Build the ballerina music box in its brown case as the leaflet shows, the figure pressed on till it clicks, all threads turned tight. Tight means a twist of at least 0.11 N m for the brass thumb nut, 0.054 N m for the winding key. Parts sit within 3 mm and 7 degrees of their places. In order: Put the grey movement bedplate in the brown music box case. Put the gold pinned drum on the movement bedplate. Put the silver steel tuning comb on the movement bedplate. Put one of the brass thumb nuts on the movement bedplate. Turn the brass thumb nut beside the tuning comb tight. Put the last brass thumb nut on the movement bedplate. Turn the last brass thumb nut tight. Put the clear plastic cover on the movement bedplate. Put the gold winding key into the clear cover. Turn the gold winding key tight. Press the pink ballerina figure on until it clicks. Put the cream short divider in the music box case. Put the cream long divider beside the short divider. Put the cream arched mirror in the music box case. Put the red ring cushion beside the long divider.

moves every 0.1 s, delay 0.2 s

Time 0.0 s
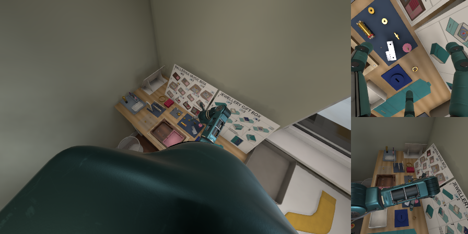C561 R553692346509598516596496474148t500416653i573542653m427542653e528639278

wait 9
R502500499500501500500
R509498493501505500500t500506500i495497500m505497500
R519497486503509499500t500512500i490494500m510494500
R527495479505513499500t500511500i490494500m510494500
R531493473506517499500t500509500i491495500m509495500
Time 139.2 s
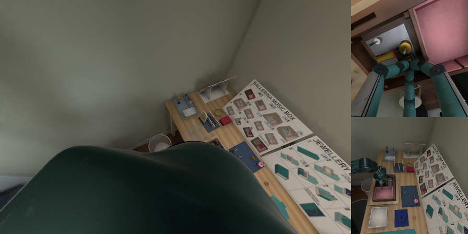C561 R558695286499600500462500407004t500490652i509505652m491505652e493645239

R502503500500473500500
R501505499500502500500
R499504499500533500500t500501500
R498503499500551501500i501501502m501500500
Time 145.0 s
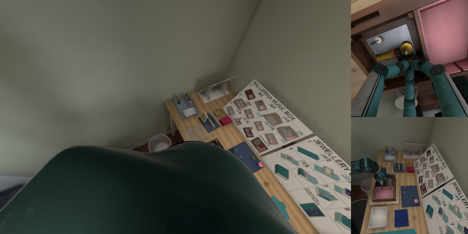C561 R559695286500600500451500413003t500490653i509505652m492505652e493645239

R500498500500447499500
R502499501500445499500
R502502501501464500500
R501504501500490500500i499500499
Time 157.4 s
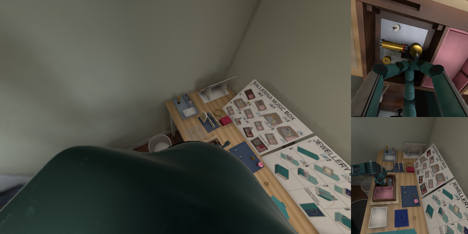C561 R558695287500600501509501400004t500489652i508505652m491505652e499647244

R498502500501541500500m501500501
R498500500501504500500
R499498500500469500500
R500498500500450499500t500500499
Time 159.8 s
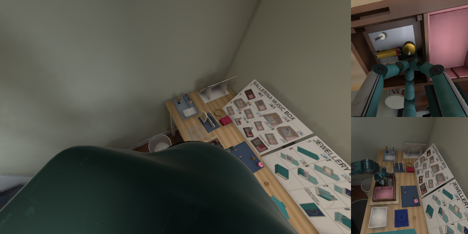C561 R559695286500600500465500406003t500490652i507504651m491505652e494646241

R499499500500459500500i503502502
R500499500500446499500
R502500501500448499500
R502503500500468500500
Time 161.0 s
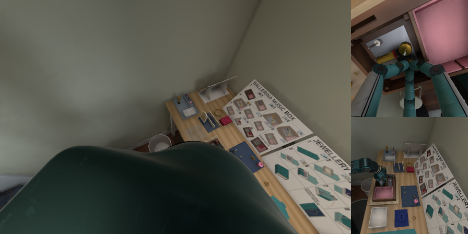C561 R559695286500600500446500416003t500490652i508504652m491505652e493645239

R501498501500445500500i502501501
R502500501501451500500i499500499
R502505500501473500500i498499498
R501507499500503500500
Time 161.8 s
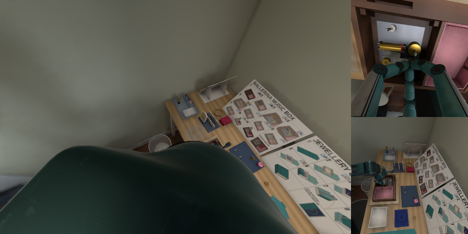C561 R559696287500600500495500400005t500490652i510506652m491505652e498646243

R499500500501512499500t500510495i485491491m514492492
R499497500500474500500t500509495
R500496501500452500500
R500497501500444500500t500508495i487492492m512493492
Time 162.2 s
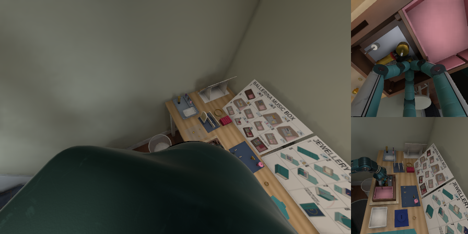C561 R558696286500600500445500417001t500492651i508505651m492505651e492645238

R501499501501455500500t500507496i488493493m511494493
R501503500501478500500t500506497i489494494m509495494
R500504500501509500500i490494494
R500505500500538500500t500505498i491495495m508495495
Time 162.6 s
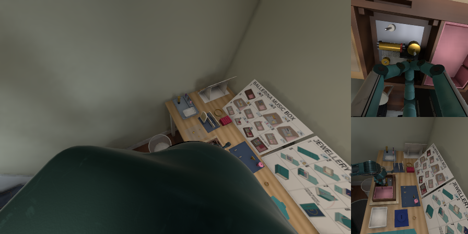C561 R558696286500600500510500401001t500492651i508505652m492504651e499647244

R500505500499553500500
R500504500499555500500m508496496
R500504501500547499500t500504498i492495496
R501504501501528499500i493496496m507496496
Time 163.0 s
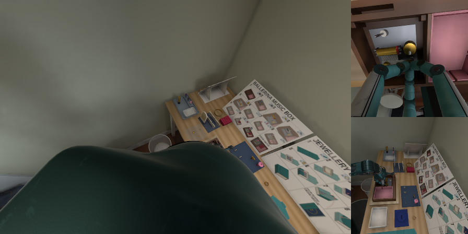C561 R559696286500600500472500404001t500492651i508505651m492505651e495646241

hold
Rt500503498m506496496
R501504501
Ri494496497m506497497
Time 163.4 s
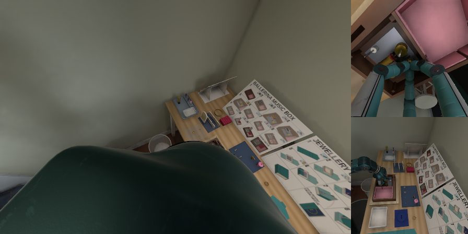C561 R558696287500600501435501424001t500492651i508505651m492505651e492645238

R500502501t500500499i497498498m503499498
R500500502t500495501i503502500m497502500
R500497502t500492501i506503501m494503501
R500494501500501500500t500493502i506504502
hold
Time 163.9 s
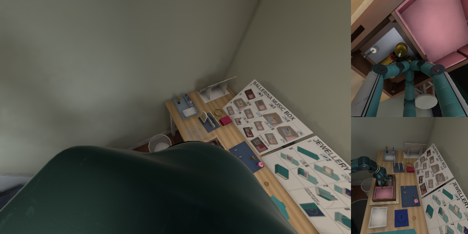C561 R558696286500600501435500424003t500491651i508505651m492505651e491645237

Ri502501501
hold
hold
R500500500500484500500t500504500i496498500m503498501
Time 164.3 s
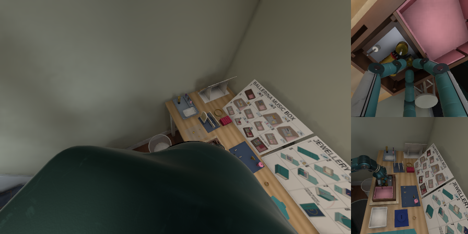C561 R558694287500600501434500425016t500484653i514508653m486508652e492645237

R500500500500468500500t500505500i495497500
R501500500500460500500t500505500m504498500
R501500501500459500500t500503499i496498498m504498498
R501500500500459500500t500507497i491495495m509495495
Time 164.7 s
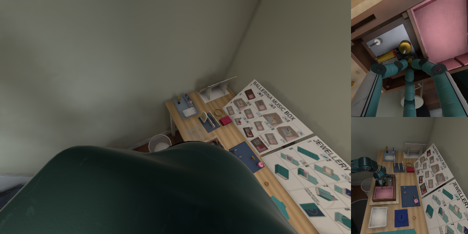C561 R558694286500600500458500409009t500487653i511506653m488507653e493645239

R501501500500462500500t500501500i499500500m501499500
R500501500500476500500
R500502500
R500504500
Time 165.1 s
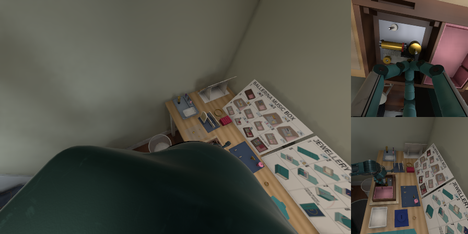C561 R558695287500600500513500401002t500491652i507504652m492505652e499647244

R500505500500504500500
R500505500500524500500
R499504500500546501500i502501501
R498504500500555501500
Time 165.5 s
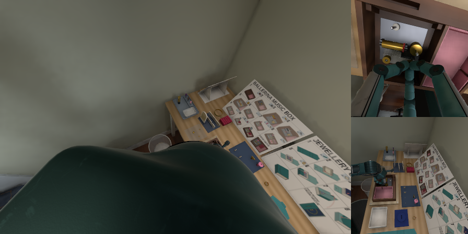C561 R558695287501600500511500401003t500490652i507504651m491505652e500647244

R498503500500553500500i504502502
R498501500500526500500
R498499500500487500500i505503503
R499498499500459500500
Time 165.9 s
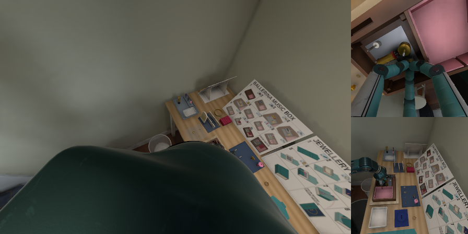C561 R558695287500600500443500418003t500490652i507504651m491505652e493645239

R501498500501446500500
R501500501501448500500i503502502
R501503501501468500500i499500500
R501505500500496500500i498499499
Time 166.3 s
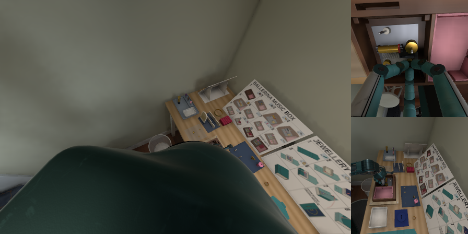C561 R558695286500600500497500400006t500490652i511506653m491505652e496646242

R500503499499528500500
R500503499499549500500i498499499
R499503500500555500500i498499499
R499502500501551500500i498499499
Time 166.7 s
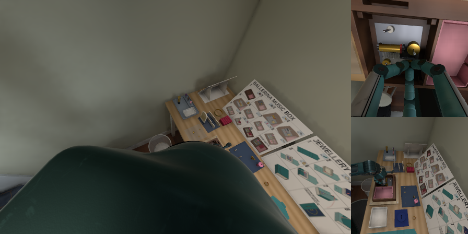C561 R558696287500600500490500401005t500490653i510506653m491505652e498646243

R500500500501519499500
R500498500500481500500i498499499
R500497500500455500500i498499499
R501498501500445500500
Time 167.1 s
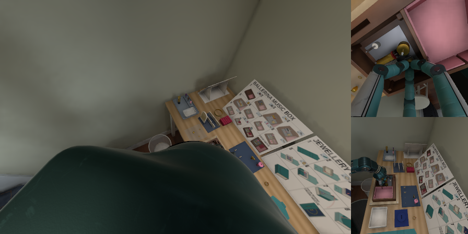C561 R558695286500600500448500415004t500490652i509505652m491505652e492645238

R501500501501452500500i499500500
R501503501501473500500i500500501
R500505500500502500500
R500504499499533500500i502501501
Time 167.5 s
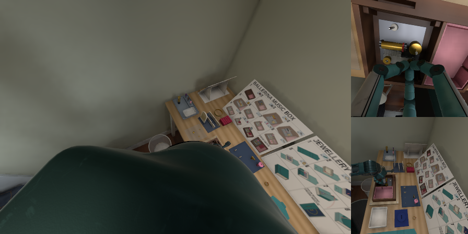C561 R558695286500600500513500401003t500490652i508505652m491505652e499647243

R499504499499551501500
R498504500500555500500i504502502
R499503500500546500500
R499501500501512500500i505503503
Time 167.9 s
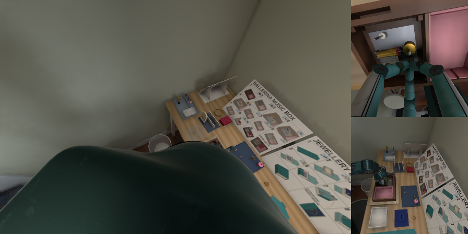C561 R558696287500600500467500406002t500490653i506504651m491505652e495646241

R499498499500475500500
R499498499500453500500i505503503
R501498500500444499500i505503503
R502501501501455499500i500500501
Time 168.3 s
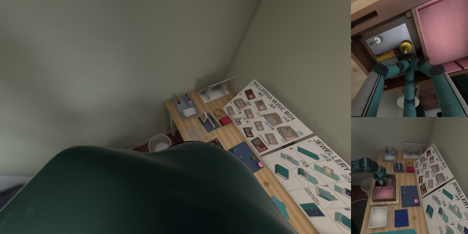C561 R558695286499600500466500406004t500490653i509505652m491505652e493646239

R502504501501477500500i498499499
R500505500500509501500
R500503499499538501500i498499498
R499503500499553500500i498499499
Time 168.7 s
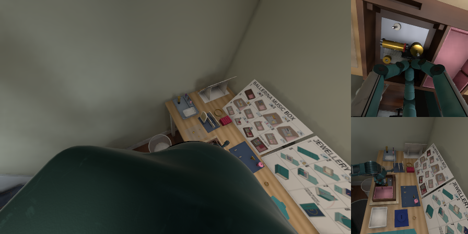C561 R558696287500600501514501401006t500490653i511506654m491505652e500647244

R499503500500555500500i498499499
R500501500501541499500
R500499500500504499500i497498499
R500498500500469500500
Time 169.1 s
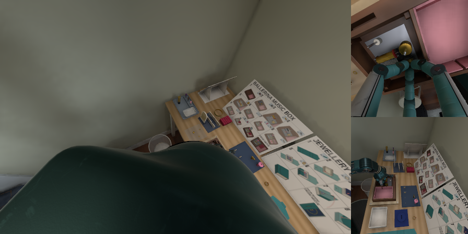C561 R558696287499600500448500415005t500490652i510506653m491505652e493646239

R500498500500450500500
R501498501501444499500i499500500
R501501502501459499500
R501506501
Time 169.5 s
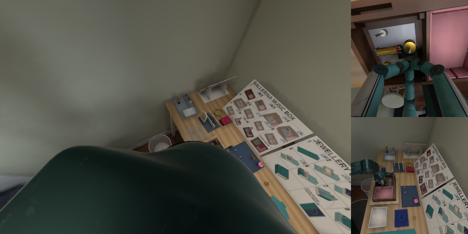C561 R558695286500600500489500401004t500490652i509505653m491505652e495646241

R500506500499516501500
R499505499499543501500
R499505500500555501500
R498505500500554500500
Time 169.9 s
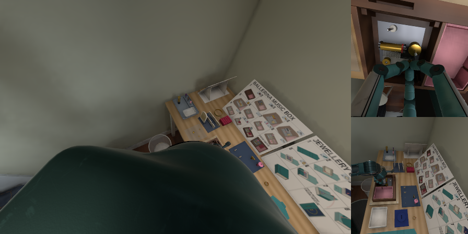C561 R558696287500600500498500400004t500490652i508505652m491505652e499647244

R499503501500534500500i501500501
R499500501500495500500m500500501
R499498500500464500500
R500498500501448500500
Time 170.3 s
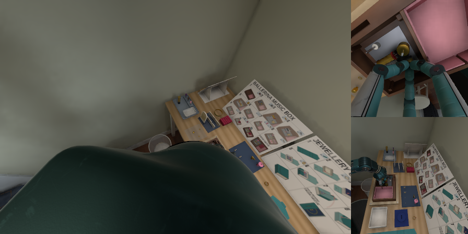C561 R558696287500600500444500417003t500490652i508505652m491505652e493645238

R501498501501446500500
R501502501501464500500
R501506500500490500500
R500506499500522500500
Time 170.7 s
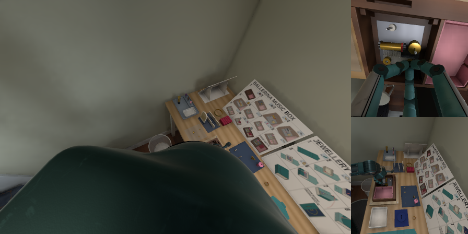C561 R558695287500600500510500401005t500490652i510506653m491505653e498647243

R499505500499546500500
R499505500499555500500
R499505500500554500500
R499505501501539500500
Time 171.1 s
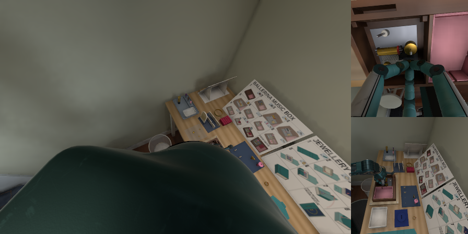C561 R558696287500600500474500404004t500490652i508505652m491505653e496646242

R500504501501519499500
hold
R500505501500502500500i501501501
hold
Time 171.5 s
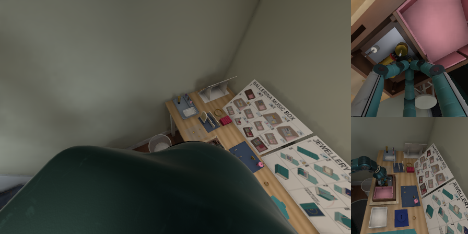C561 R558696287500600500435501424003t500490652i508505652m491505652e492645237

hold
R500504501t500499500i502501501m499501500
R500500501t500493500i508504501m494504500
R500496501500497500500t500491500i510506501m492505500
R500496500500481500500i510506500
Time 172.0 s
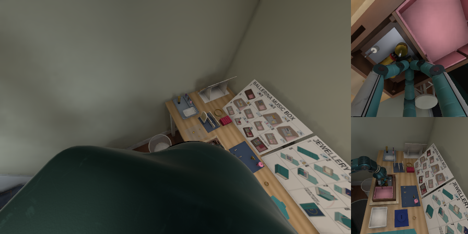C561 R558696287500600500435500424004t500490652i508505652m491505652e492645237

R500497500500462500500t500498500i503501500m497501500
R500500500500449500500i499499500
R502502500501443500500
R502504501501455500500t500501500i498499500
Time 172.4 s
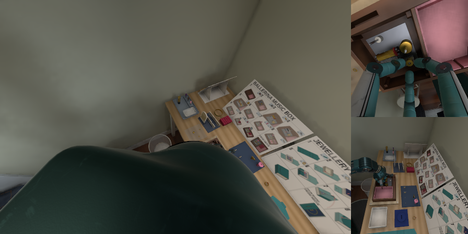C561 R558694287500600500466500406021t500482652i517510652m484509652e493646239

R501506501501478500500
R500506500
hold
hold
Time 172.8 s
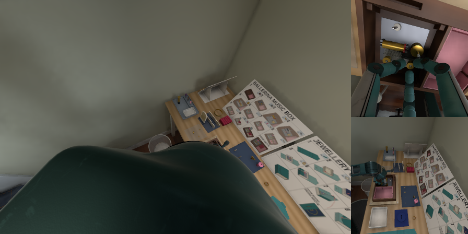C561 R558697287500600501516501401019t500483652i515509653m484509652e499647244

R500500500499500500500
hold
hold
Ri499500500
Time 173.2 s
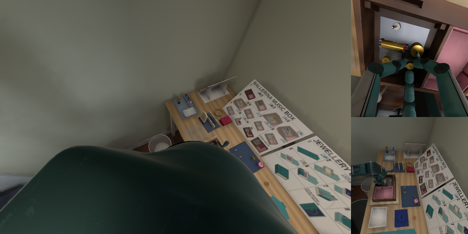C561 R558697287500600500516500401018t500483652i515509653m484509652e500647244

Rt500505500i495497500m504498500
hold
Rt500505500i499500499m504498500
Rt500499500i500500499m504498500
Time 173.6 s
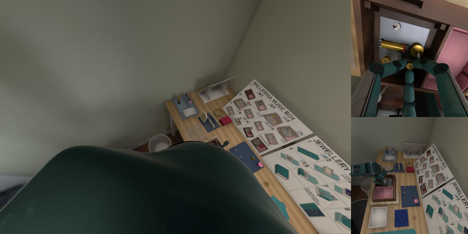C561 R558697287500600500516500401015t500485652i514508653m486508652e500647244

Rt500502499i496498498m501499499
Rt500511495i484491492m512493493
Rt500518491i476486486m519489487
Rt500517491
Rt500513493i483490490m513492492
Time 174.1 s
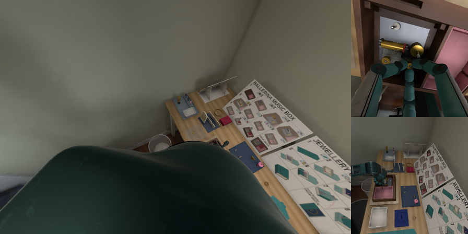C561 R558697287500600500516500401009t500488652i512507652m489506652e500647244

Ri484491490m514492491
Ri483490489m515491490
Rt500510494i482490488m516491489
Rt500511493i481489487m517490488
Ri480488486m518490487
R499503500500510501500t500512492i479488485m519489486
R499503500500526501500t500513492i478487484m520488486
R499503500500537500500t500514491i477487483m521488485
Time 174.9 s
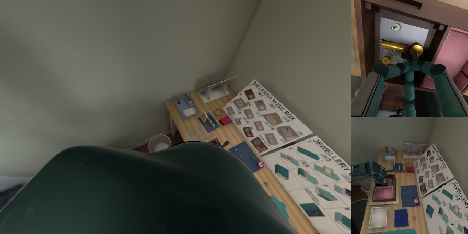C561 R558696287500600500515500401002t500493650i509505651m491505650e500647244

R499503500500540500500i476486482m522487483
R499503500500541500500t500515490i475486481m523487483
R499503500500541500500t500516489i475485480m524486481
R499503500501531500500
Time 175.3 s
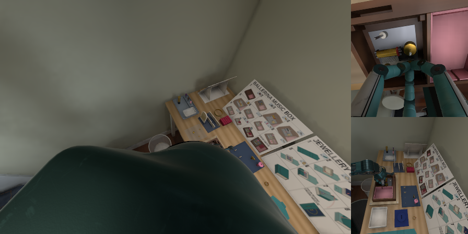C561 R558696287500600500471500404002t500493650i509505651m491505651e494646241

R499503500501515500500
hold
hold
R499501501500501501500m523486482
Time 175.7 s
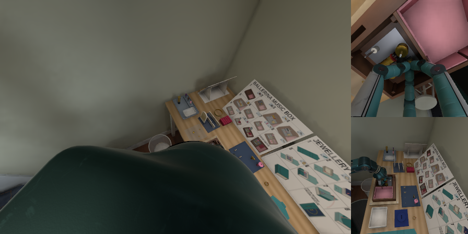C561 R558696287501600501435501424002t500493650i508505651m491505651e492645237

R499499500t500509494i483490488m516491489
R499496500t500497500i497498497m503498498
R499494500500501500500t500490502i507504501m494504501
R499494501t500488503i508505502m492505502
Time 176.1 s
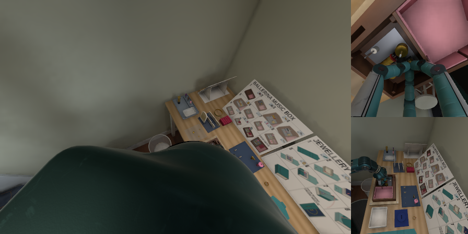C561 R558696286500600500435500424002t500493650i508505651m491505651e491645237

Rt500491503
R500500500t500497501m496502501
Ri501501500
hold
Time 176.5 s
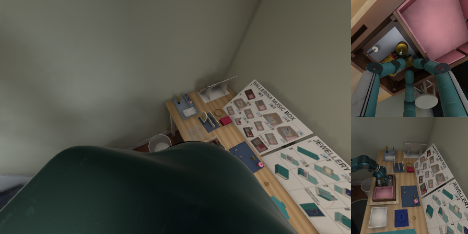C561 R558694287500600500434500425020t500481653i515509653m484509652e492645237

hold
R499487501
R497476506500499500500
R490475519500494500500
